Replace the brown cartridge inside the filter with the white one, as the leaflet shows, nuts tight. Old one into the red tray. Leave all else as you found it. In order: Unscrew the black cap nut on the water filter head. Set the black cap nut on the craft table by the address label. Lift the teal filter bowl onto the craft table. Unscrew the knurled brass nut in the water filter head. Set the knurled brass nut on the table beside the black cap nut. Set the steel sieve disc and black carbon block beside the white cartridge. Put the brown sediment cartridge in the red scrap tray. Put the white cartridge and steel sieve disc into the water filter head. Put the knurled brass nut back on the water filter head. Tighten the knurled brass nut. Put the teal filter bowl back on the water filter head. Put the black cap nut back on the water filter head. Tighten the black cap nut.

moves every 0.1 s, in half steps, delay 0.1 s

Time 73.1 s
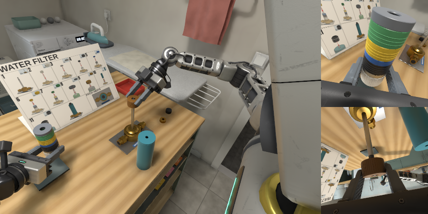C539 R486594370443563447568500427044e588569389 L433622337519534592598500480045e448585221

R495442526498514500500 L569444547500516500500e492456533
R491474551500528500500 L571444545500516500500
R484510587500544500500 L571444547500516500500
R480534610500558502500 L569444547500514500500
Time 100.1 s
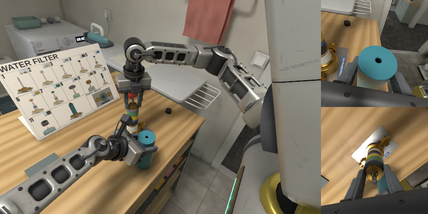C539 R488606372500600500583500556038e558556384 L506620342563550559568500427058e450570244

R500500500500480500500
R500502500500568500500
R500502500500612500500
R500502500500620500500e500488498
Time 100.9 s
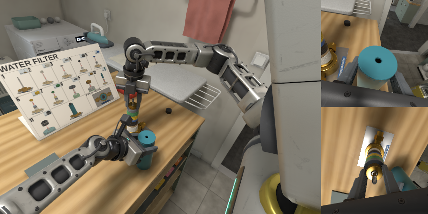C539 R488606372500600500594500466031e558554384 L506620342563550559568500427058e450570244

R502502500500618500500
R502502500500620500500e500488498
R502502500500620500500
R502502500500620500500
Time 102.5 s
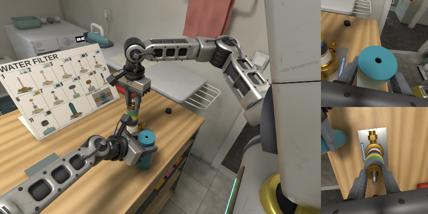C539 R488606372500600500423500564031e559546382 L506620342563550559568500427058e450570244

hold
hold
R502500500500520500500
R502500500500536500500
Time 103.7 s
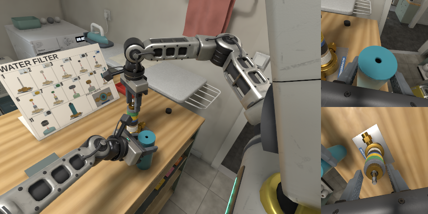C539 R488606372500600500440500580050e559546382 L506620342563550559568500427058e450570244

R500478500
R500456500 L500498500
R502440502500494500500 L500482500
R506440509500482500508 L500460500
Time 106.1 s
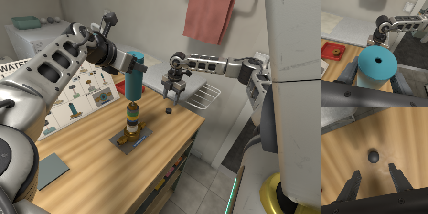C539 R530630418500600500579500438058e595565388 L490565375552550569580500440058e466544265

hold
hold
hold
R500524500 L500518500
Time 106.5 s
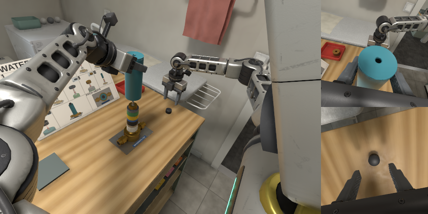C539 R530630419500600500580500440058e595565388 L490565375552550569580500440058e466544265

R500550500 L500538500
R500562500 L500558500
R500560500e488510500 L500568500
R502552500e489506502 L500574500
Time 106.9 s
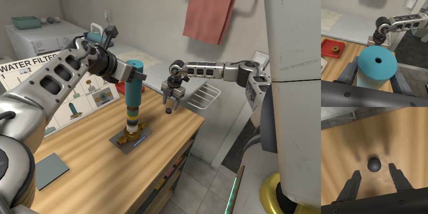C539 R530642419500600500580499440058e592567388 L490576375552550569580500440058e463550265

R500538500 L500574500
R500522500 L500574500
R500510500500500500460 L500572498
R500502500502500500460 L498572498e496536501
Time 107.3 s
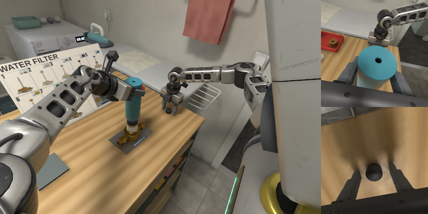C539 R530648419500600500580499440049e591568389 L490592375552550569580500440058e461559265

R500500500500500500460 L498570500e500530502
R500500500500500500490 L500554500e501526506
R500500500500500500490 L502538500e500524500
R500500500500500500490 L500528500
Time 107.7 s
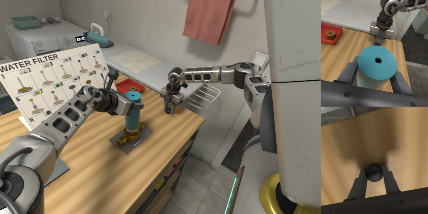C539 R530648419500600500580500440030e591569389 L490604375552550569580500440058e461565266

L500526500
L500524500
L502520500
L500512500
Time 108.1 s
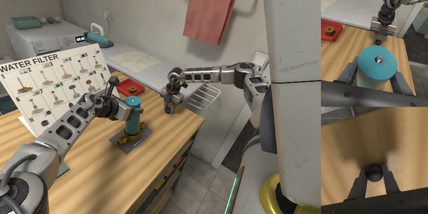C539 R530648419500600500580500440030e591569389 L490610375552550569580500440058e461569266

hold
hold
R500478500 L500504500500500500522
R498452498500496500500
R490430490500486500500
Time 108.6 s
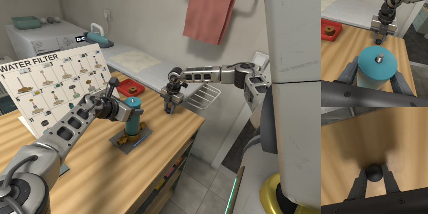C539 R530644419500600500580500440030e592567388 L490610375552550569580500440080e461569266

R480420476500472500500
R464414461500452500500
R450412448500436500500
R444414439498428500500e465464502
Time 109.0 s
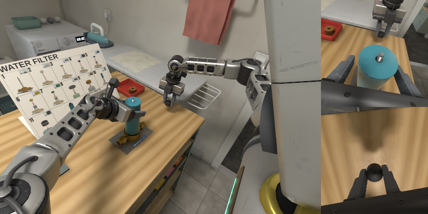C539 R524627412500600500593500464030e591563388 L490610375552550569580500440080e461569266

R442416437498424500500e459464501 L497498495
R442416437500422500500e453468500 L487488481
R442418437500422500500e450466497 L474474465
R440420436500420500500 L460462450
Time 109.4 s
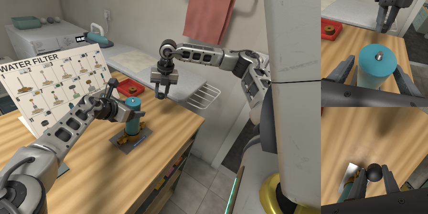C539 R512608399500600500598500521030e582555388 L488608373552550569580500440080e458567262

R439422434500418500500 L454458441
R436428429500414500500 L449464434
R434436429500412500500 L449474432
R436460429500412500500 L454486439
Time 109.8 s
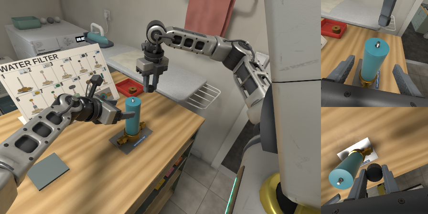C539 R499592384500600500567500575030e568548385 L478600359552550569580500440080e451562248

R441488434500420500500 L464496453
R459514456500446500500 L480500474
R479526480500472500500
R495520495e496502499
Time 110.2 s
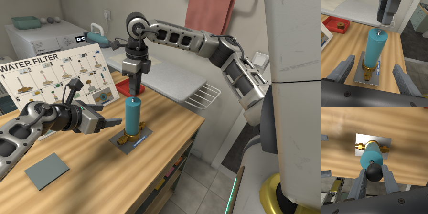C539 R488591372500600501523499597030e558548383 L472599351552549569580500440080e449562241

hold
R500500500
hold
R500502500498498500500
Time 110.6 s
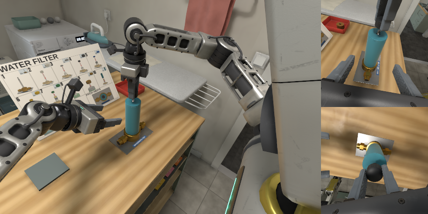C539 R488592372500600500521499598030e558548383 L472599351552550569580500440080e449562242

R500506500498486500500
R500510500500476500500
R500514500500476500500
R500516500500480500500
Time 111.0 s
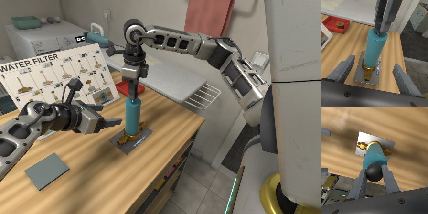C539 R488594372500600500509500600030e558549383 L472599351552550569580500440080e449562242

R500518500
R500518500500504500500
R500510502500548500500
R500502500500594500500
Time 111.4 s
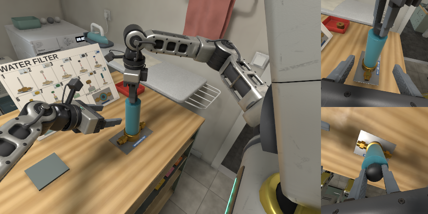C539 R488598372500600500509500600030e558551383 L472599351552550569580500440080e449562242

R500502500500616500500e502488498
R500502500500620500500
R500502502500620500500
R500502502500618500500
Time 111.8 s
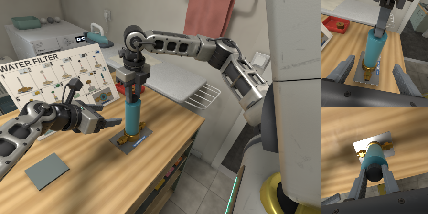C539 R488598372500600500581500559030e559549383 L472599351552550569580500440080e449562242

R500502502500620500500e501486496
R500502502500620500500
R500502502500620500500
R500502502500620498500
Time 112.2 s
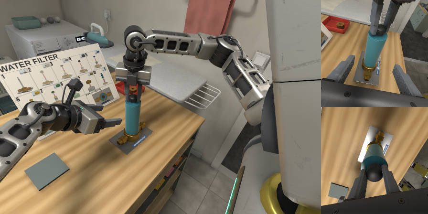C539 R488598372500600500597500475030e559546382 L472599351552550569580500440080e449562242

R500502502500618498500e501488496
R500502500500618500500
R500502500500620500500 L498502500
R500502500498620498500e499484494
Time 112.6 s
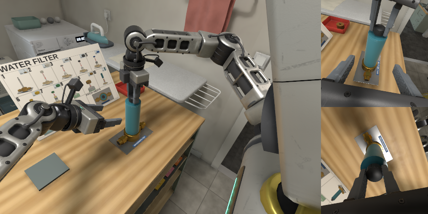C539 R487598372500600500541500409030e559544382 L472599351552550569580500440080e449562242

R500502500498620498500
R500502500500620500500
R500502500498620500500
R500502500498618500500e499484494
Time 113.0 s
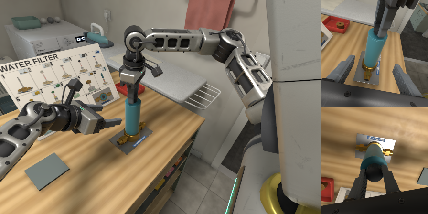C539 R487598372500600500455500411030e559541381 L472599351552550569580500440080e449563242

R500502500498618500500
R500502500498620500500
R500502500498620500500
R500502500500620500500e498482489
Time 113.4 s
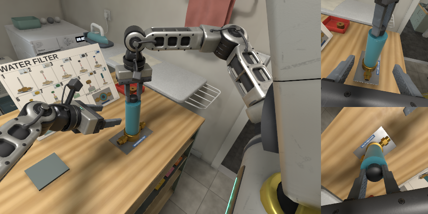C539 R488598372500600500402500479030e559538379 L472599351552550569580500440080e449562242

R500502500500620500500
R500502500498618500500
R500502500498618500500
R500502500500612500500e496478487
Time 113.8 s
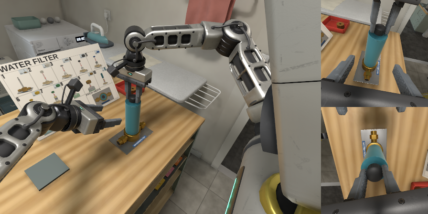C539 R488598372500600500422500563030e559534377 L472599351552550569580500440080e449563241

R500502500500570500500
R500502500498526500500
hold
hold
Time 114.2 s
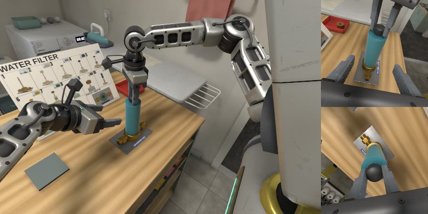C539 R488598372500600500456500590030e559532376 L472599351552550569580500440080e449563241

R500502500500450500510
R500502500500400500508
R500502500500380500500
R500500502500380500500
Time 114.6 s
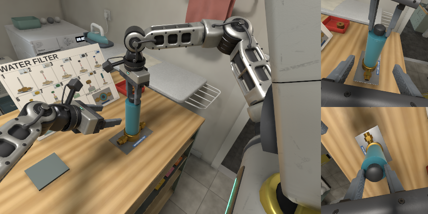C539 R488598372500600500420500560038e559535378 L472599351552550569580500440080e449563241

R500498500500380500500
R500498500500380500500e501512506
R500500500500380500500
R500500500500380500500
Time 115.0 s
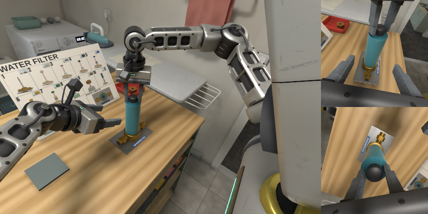C539 R488598372500600500401500486038e559538379 L472599351552550569580500440080e449563241

R500502500500382500500
R500500500500382502500
R500500500500380502500e501510504
R500500500500380500500
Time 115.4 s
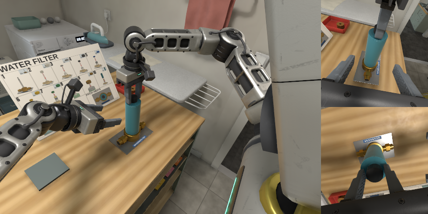C539 R488598372500600500459500409038e559542381 L472599351552550569580500440080e449563241

R498500500500382500500
R500500500500382500500
R500500500500380500500
R500500500500380500500e500506502
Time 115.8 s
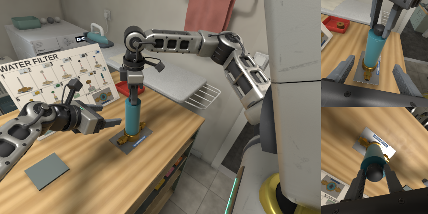C539 R488598372500600500535500406038e559544382 L472599351552550569580500440080e449563241

R500500500500382500500
R500498500500382500500
R500500500498380500500
R500500500498380500500
